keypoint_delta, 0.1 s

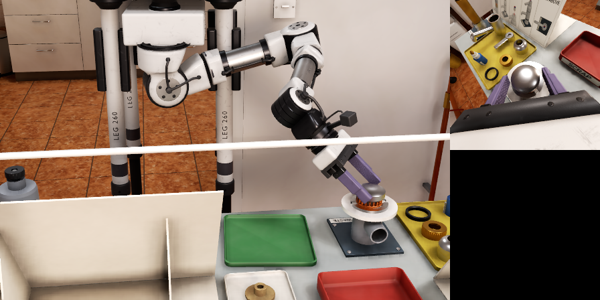R 290 541 1009, 69 64 -34, -44 1 -90, 68. Camera 663, 0 41 91, 100 0 0

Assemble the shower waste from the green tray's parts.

R501500500501500505496500495
